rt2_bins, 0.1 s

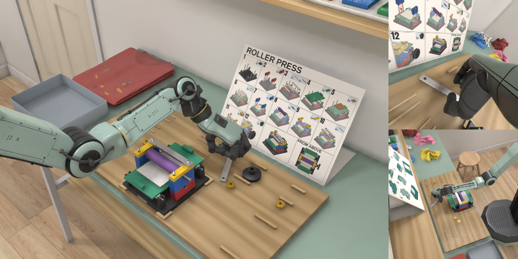R 769 51 54, 1 -2 -100, 63 -78 3, 15, tips 22 32 129, 23 80 131, 8 52 89, -13 48 80. Base. Camera 174 -765 965, 40 67 -62, 84 -54 -4

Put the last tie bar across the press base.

0 128 128 127 128 128 128 223 128 128 128 128 128 128 128 128 128 128 128 128 128 128 128
